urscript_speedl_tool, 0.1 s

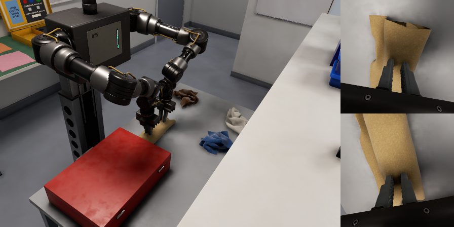R -51 885 1011, 6 99 8, 83 0 -56, 15. L 18 885 1120, -6 99 -9, 83 0 -56, 15. Base. Camera 941, 4 60 80, 100 -7 0

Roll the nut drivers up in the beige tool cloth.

speedl(in_tool([0.000, 0.026, 0.004, 0.00, 0.00, 0.00]), a=5) # right
rq_move(221) # right
speedl(in_tool([0.004, 0.025, 0.003, 0.00, 0.00, 0.00]), a=5) # left
rq_move(220) # left
set_base([0.000, 0.000, 0.00])
